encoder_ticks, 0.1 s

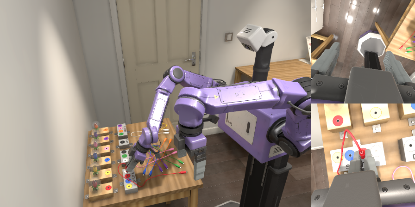R joints 122 12 34 88 -81 -45 98, 652 -134 76, 55 -9 -83, -16 -99 0, 10. L joints 158 16 19 73 14 -109 48, 531 249 381, 0 0 -100, 0 -100 0, 94. Torso joints 759. Base. Camera 798 718 882, -30 -83 -47, -93 36 -6
3431,2189,2440,3053,1131,1532,3163,10,3844,2228,2270,2884,2202,810,2596,94,759,0,0,2048

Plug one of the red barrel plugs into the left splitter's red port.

3422,2183,2431,3050,1107,1548,3177,0,3844,2228,2270,2884,2203,810,2596,94,759,0,0,2048
